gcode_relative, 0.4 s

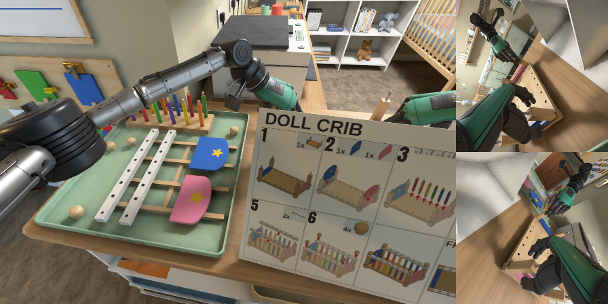R 618 -301 108, 29 -1 -96, 5 100 0, 46, tips 15 16 125, 24 77 125, 6 77 125, -10 41 64, -22 40 58. L 636 -10 110, 31 -2 -95, 5 100 0, 46, tips 15 -17 124, 23 -77 125, 6 -78 125, -10 -41 65, -22 -39 58. Base. Head 11 34. Camera 169 17 459, 69 16 -71, 19 -98 -4

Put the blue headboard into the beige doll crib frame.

T1 G91 G1 X0.6 Y-0.1 Z31.8
T1 M100 (ring) 0.0 -1.1 0.6
T1 M100 (little) 0.5 -1.4 2.3
T2 G91 G1 X0.4 Y0.0 Z31.6 A0.0 B0.0 C0.0 S46.5
